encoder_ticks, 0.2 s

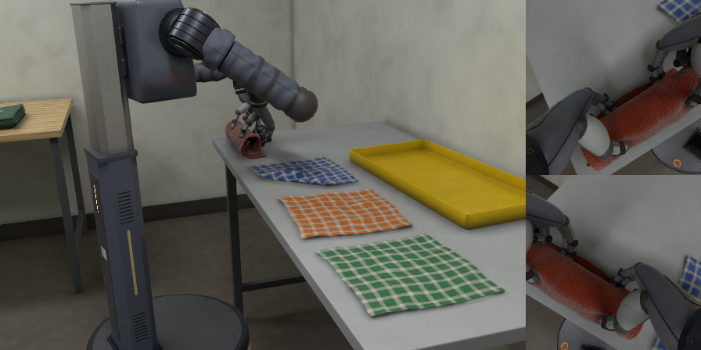R joints 51 22 -79 111 46 -85 103, 378 43 52, -43 36 -83, 84 -17 -51, 47, tips 15 11 124, 24 74 126, 6 71 125, -10 43 56, -22 42 51. L joints 38 45 -54 107 65 -83 33, 416 166 52, -56 -5 -83, -79 35 51, 49, tips 15 -9 124, 24 -74 125, 6 -72 125, -10 -43 56, -22 -42 51. Torso joints 731. Base. Camera -541 -1517 530, 50 81 -32, 85 -53 -4
2624,2294,1148,3306,2574,1076,3219,47,15,11,124,24,74,126,6,71,125,-10,43,56,-22,42,51,2484,2564,1439,3267,2787,1107,2427,49,15,-9,124,24,-74,125,6,-72,125,-10,-43,56,-22,-42,51,731,0,0,2048

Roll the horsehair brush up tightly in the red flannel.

2607,2290,1201,3214,2744,1109,3119,32,16,35,120,22,60,123,6,59,121,-10,43,56,-21,42,50,2531,2508,1414,3153,2864,980,2431,34,16,-35,120,22,-62,122,6,-61,122,-11,-43,55,-21,-42,51,732,0,0,2048
